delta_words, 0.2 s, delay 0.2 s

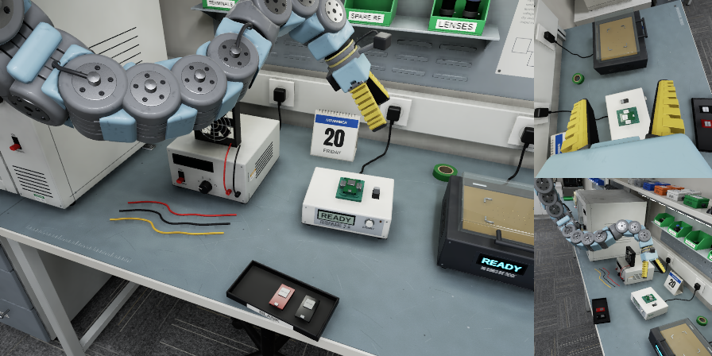R 230 379 746, 61 77 -17, -27 0 -96, 92. Base. Camera 672, 0 58 81, 100 0 0

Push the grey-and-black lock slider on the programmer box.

R down 41
